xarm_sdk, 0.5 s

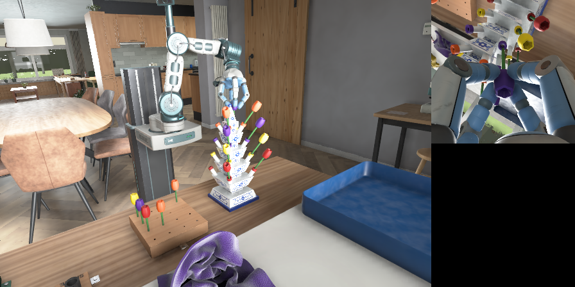R 528 126 1100, 46 -34 -82, 51 86 -8, 20, tips 0 -19 157, 21 0 157, 0 20 157, -18 0 157. Base. Camera 1374 -551 1306, -78 53 -32, 58 82 -5
arm.set_servo_cartesian([528.2, 125.5, 1100.0, -174.7, 34.9, 152.6])
arm.set_gripper_position(106)
arm.move_thumb(0.0, -19.1, 156.5)
arm.move_index(20.6, 0.0, 157.1)
arm.move_middle(0.0, 19.9, 156.8)
arm.move_ring(-18.2, 0.0, 157.4)
base.move(0.0, 0.0, 0.0)

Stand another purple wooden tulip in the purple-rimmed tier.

arm.set_servo_cartesian([541.2, 112.8, 1075.6, -175.5, 34.8, 152.6])
arm.set_gripper_position(29)
arm.move_thumb(0.0, -3.0, 148.4)
arm.move_index(-5.7, 0.0, 141.6)
arm.move_middle(0.0, -5.4, 141.4)
arm.move_ring(8.0, 0.0, 141.1)
